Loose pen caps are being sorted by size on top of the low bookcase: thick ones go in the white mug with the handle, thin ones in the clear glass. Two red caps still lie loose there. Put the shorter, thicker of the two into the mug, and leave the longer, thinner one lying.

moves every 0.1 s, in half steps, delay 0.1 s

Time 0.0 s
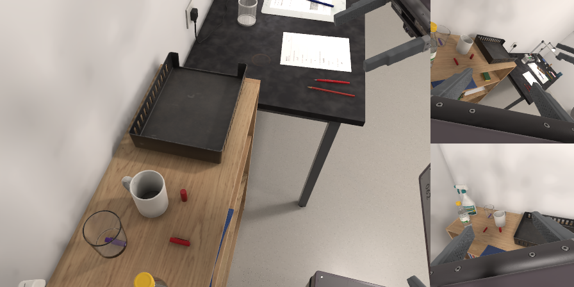C553 R564600381408535480475490596110e641551338 L549614271469536588581462545110e606552247

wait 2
R486510495500500496500
R469522490502500492500
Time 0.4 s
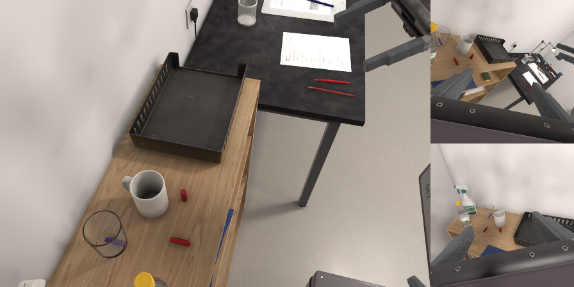C553 R563601381409535480475490596110e641551339 L549614271469537588581462545110e606552247

R447538483501500488500
R431550478503500484493
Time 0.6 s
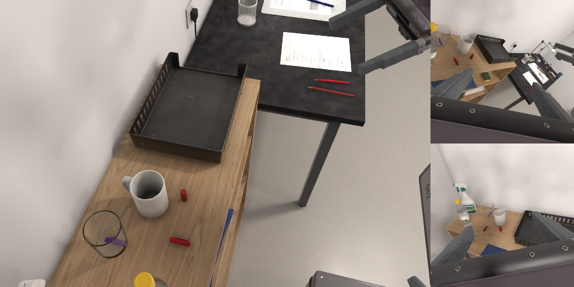C553 R561603380410537480474490596110e642551339 L549614271469536588581462545110e606552247

R422560472503498480500
R418564473505498480489
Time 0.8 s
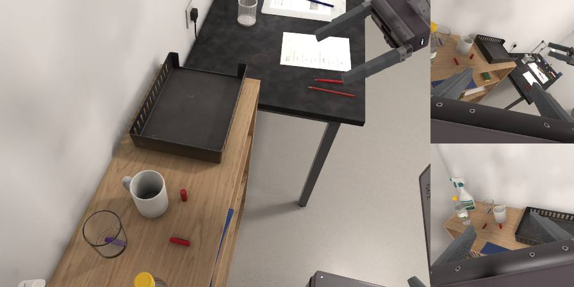C553 R551609376413544480473491596103e641551344 L549614270469536588581462545110e606552247

R418564473505500480500
R420564473503500480485
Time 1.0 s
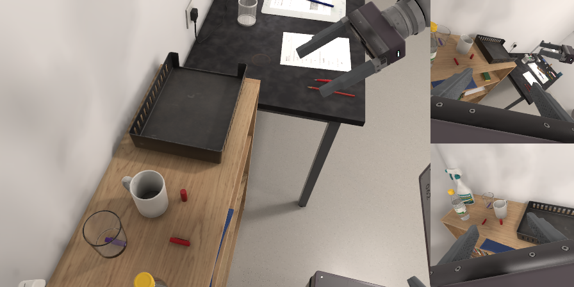C553 R545615374416550479472492596092e639551347 L549614270469537588581462545110e606552247

R420566473503500480500
R420568473505500480486
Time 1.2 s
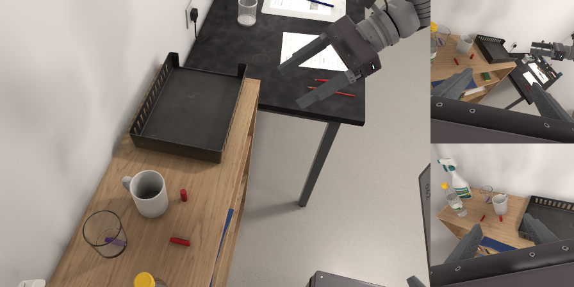C553 R536621371420556480471493595077e634551351 L549614271469537588581462545110e606552247

R422568472505500480500
R422568472505500480488
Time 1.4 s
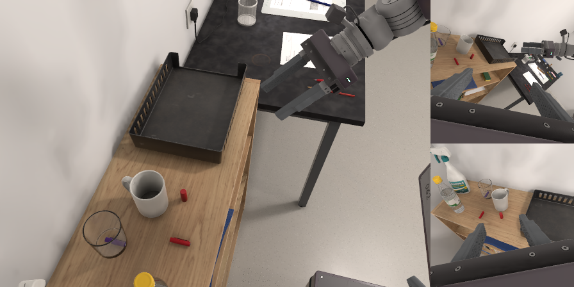C553 R526631368426564481470494595063e621553356 L549614271469537588581462545110e606552247

R424570474503500480500
R426572474503500480494
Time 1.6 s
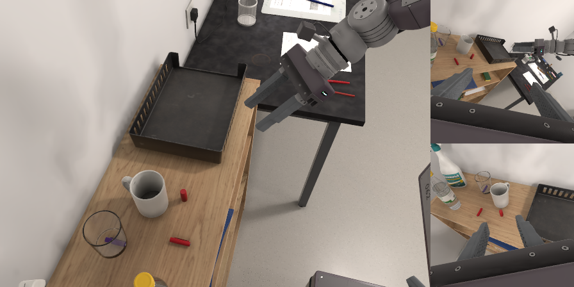C553 R517638365431570481469495595051e611557358 L549614271469537588581462545110e606552247

R429574476503500480500
R429576476505500482500
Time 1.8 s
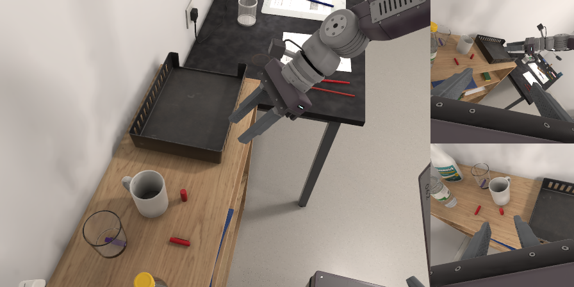C553 R510646362437575482468497595045e602562358 L548614271469537588581462545110e606552247

R432578476505500482500
R437580478503500480500
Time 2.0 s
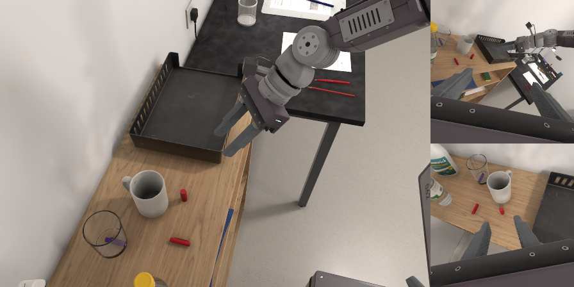C553 R502654359443580483468497595045e592569358 L548614271469537588581462545110e606552247

R443582481503500482500
R451580483503500484500
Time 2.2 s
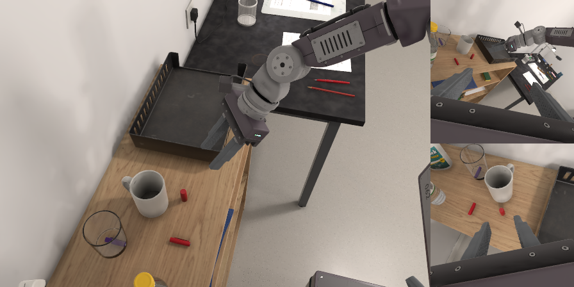C553 R497661357448584483468499595045e587573358 L548614270469537588581462545110e606552247

R465564486503500488500
R478544493504500492500
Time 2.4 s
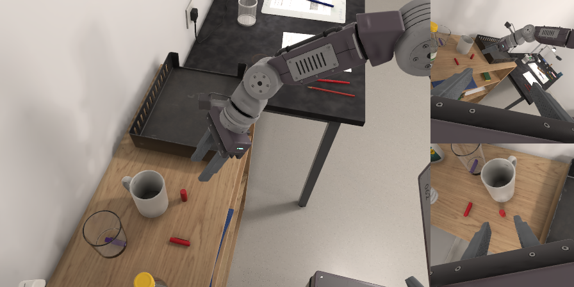C553 R490671355455588484467500594045e578586357 L548614270469537588581462545110e606552247

R490522499502500496500
R500506500
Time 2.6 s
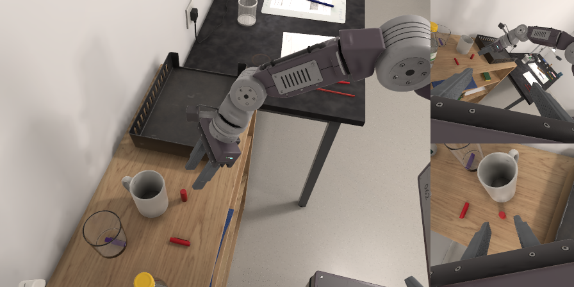C553 R488675354457589485467500594045e576588356 L548614270469537588581461545110e606552247

hold
hold
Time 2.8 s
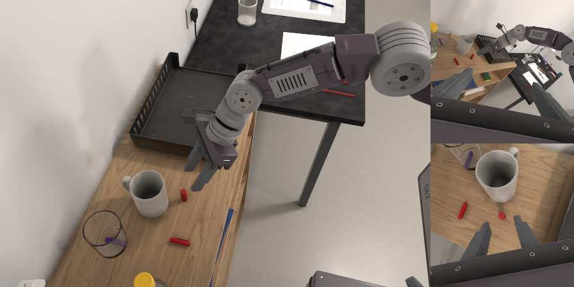C553 R488676354457589485467500594045e575590356 L548614270469537588581462545110e606552247

hold
hold
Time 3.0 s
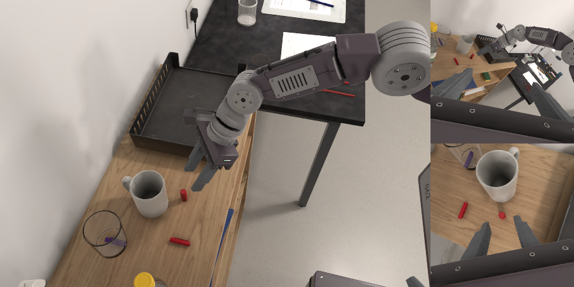C553 R488676354457589485467500594045e575590356 L548614270469537588581462545110e606552247

R502498502
R502496502
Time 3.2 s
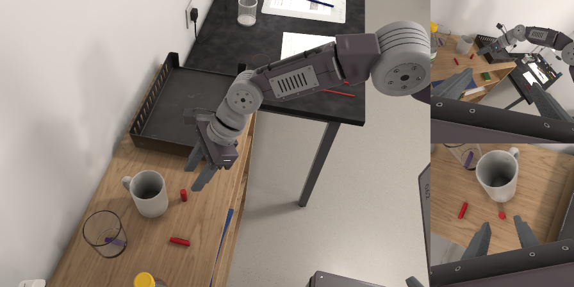C553 R488676354457589485467500594045e575590356 L548614270469537588581461545110e606552247

hold
hold
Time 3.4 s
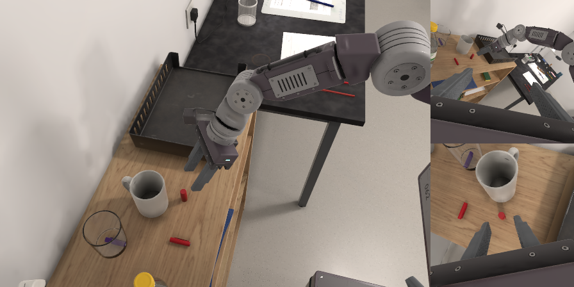C553 R488676354457589485467500594045e575590356 L548614270469537588581461545110e606552247

hold
R498508498
R492522494
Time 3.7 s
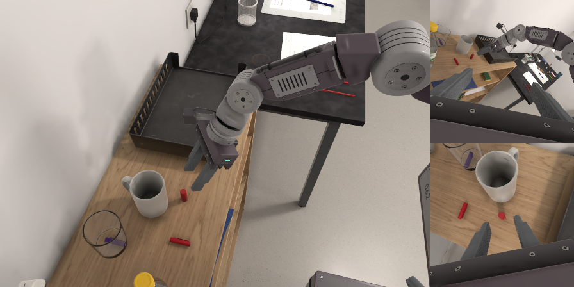C553 R488676354457589485467500594045e575590356 L548614270469537588581461545110e606552247

R485536491
R479544491
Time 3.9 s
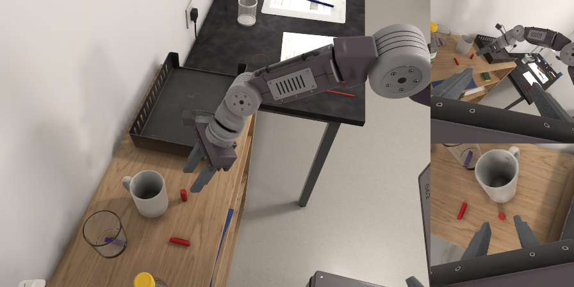C553 R487679354457589485467500594045e573594356 L548614270469537588581461545110e606552247

R481542491
R486534493
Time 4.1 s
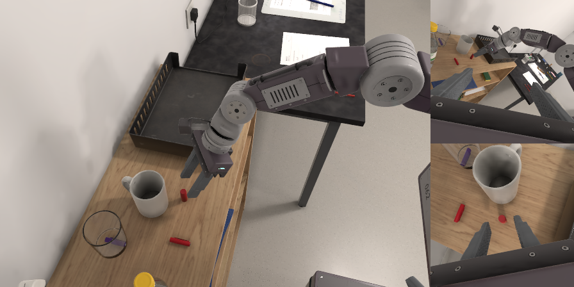C553 R484684353457589485467500594045e571599356 L548614270469537588581461545110e606552247

R490524497
R492518498
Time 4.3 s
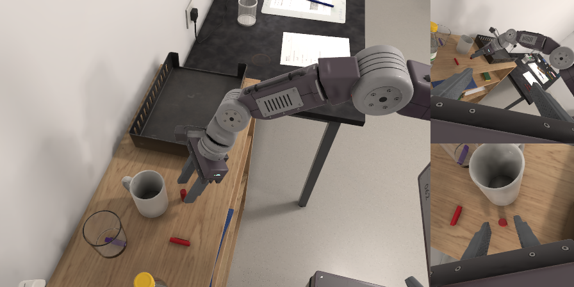C553 R483687352457589485467500594045e571601355 L548614270469537588581461545110e606552247

R496510498
L502498502
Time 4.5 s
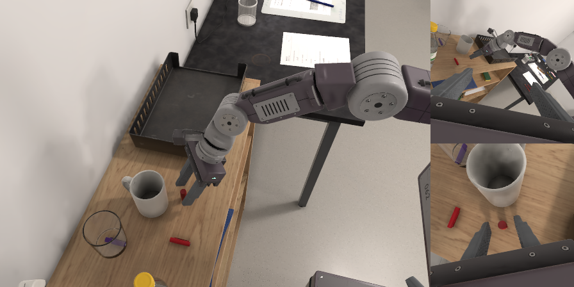C553 R482689352457589485467500594045e570604355 L548614270469537588581461545110e606552247

hold
R502498502500500500464
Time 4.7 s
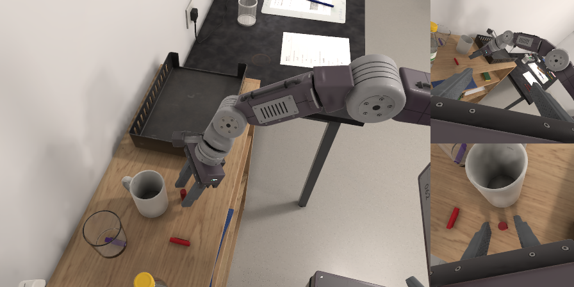C553 R482690351457589485467500594045e570605355 L548614271469537588581461545110e606552247

hold
hold
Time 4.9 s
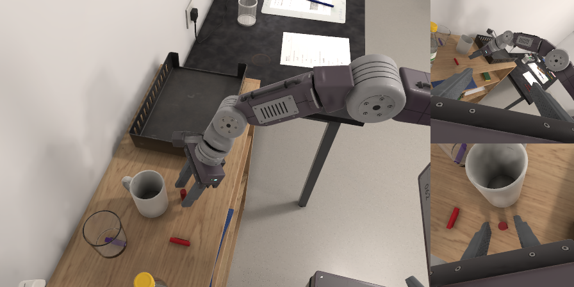C553 R482690351457589485467500594039e569605355 L548614271469537588581461545110e606552247

hold
hold
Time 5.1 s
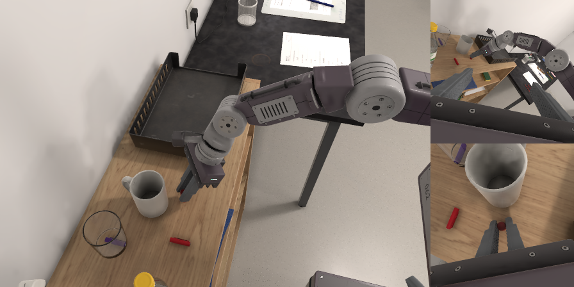C553 R481690352457589485467500594015e569605355 L548614271469537588581461545110e606552247

hold
R506482502
R510462503
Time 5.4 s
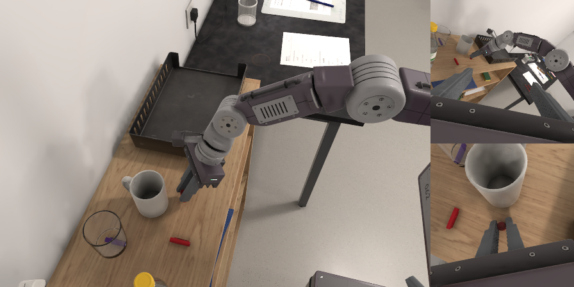C553 R482689352457589485467500594015e570604355 L548614271469537588581461545110e606552247

R514434503498504504500
R516418503496506508500
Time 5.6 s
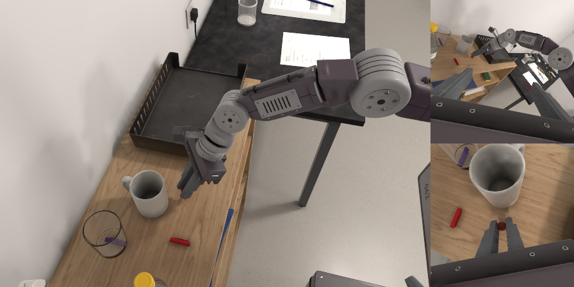C553 R482685352457589485468500595015e570601355 L548614271469537588581461545110e606552247

R506412502497510512500
R490420501497512514500
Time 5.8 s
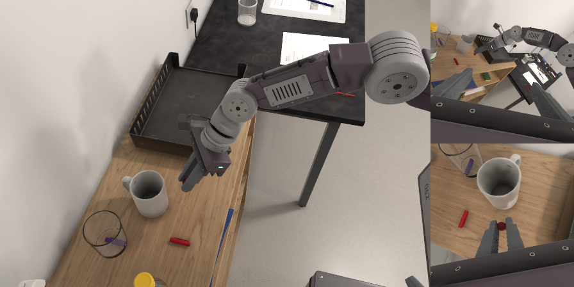C553 R484673352451586486472500596015e575590355 L548614271469536588581461545110e606552247

R468434496497512516500
R452448493495512516500
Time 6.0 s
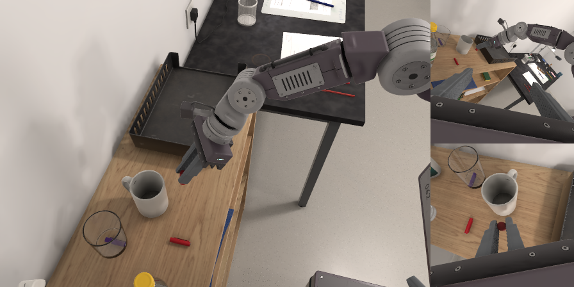C553 R482667352447584487475499597015e576587355 L549614271469536588581462545110e606552247

R433462488495512516500
R421476487497512516500
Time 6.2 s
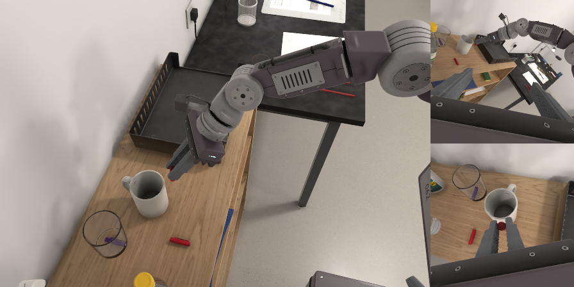C553 R474662351441580488480500598015e575590353 L548614271469537588581461545110e606552247

R429488488497508514500
R449494491499506510500
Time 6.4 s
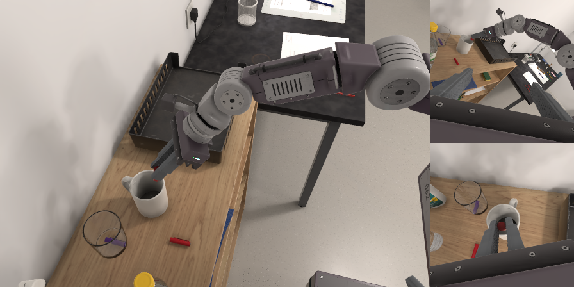C553 R467661350438578489483500599015e573593352 L548614271469537588581461545110e606552247

R474498496
hold
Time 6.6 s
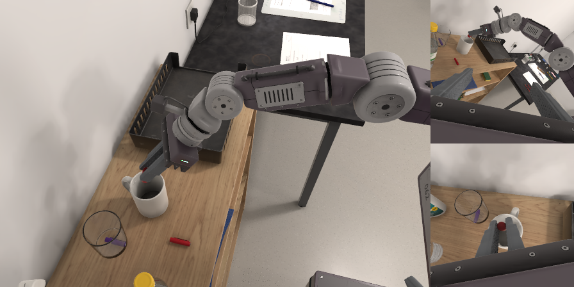C553 R463660349436576490485500599015e570600352 L548614271469537588581461545110e606552247

R502498500498500502500
hold
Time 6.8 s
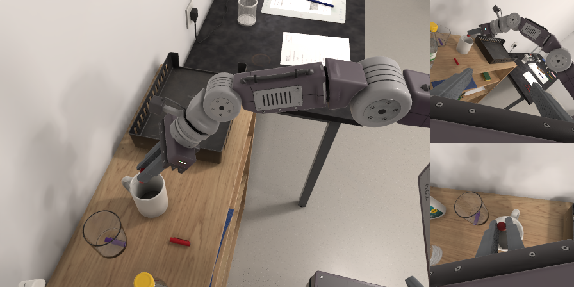C553 R462660348435576490485500599015e570603351 L548614271469537588581461545110e606552247

hold
R502498502
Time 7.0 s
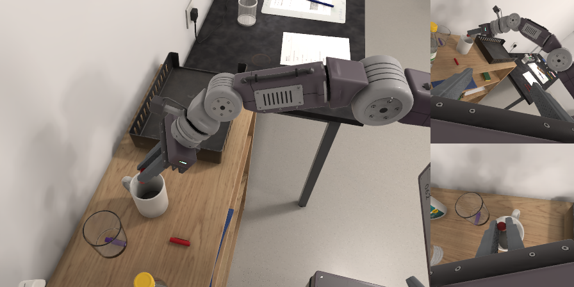C553 R462660348435575490485501599015e570602352 L548614271469537588581461545110e606552247

hold
R502506502
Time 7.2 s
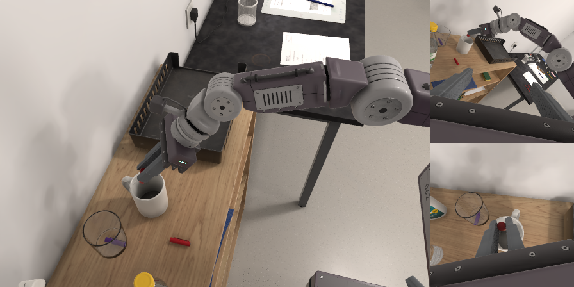C553 R462660348435575490485501599015e570602352 L548614271469537588581461545110e606552247

R500520502
R498536500
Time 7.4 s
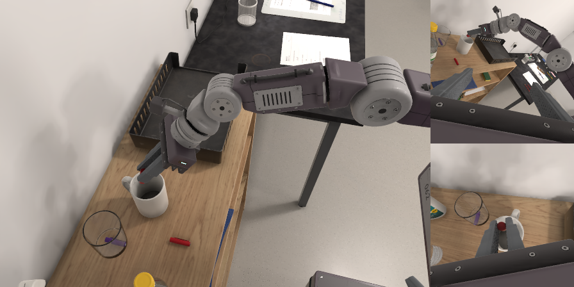C553 R462661349435575490485500599015e570603352 L548614271469537588581461545110e606552247

R494550500502500500500
R494552500
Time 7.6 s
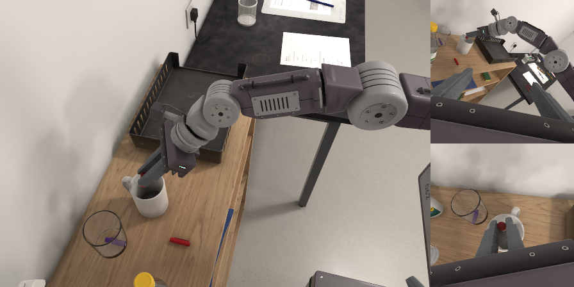C553 R461668348436576490485500599015e568608352 L548614271469537588581461545110e606552247

R494544500
R494534500
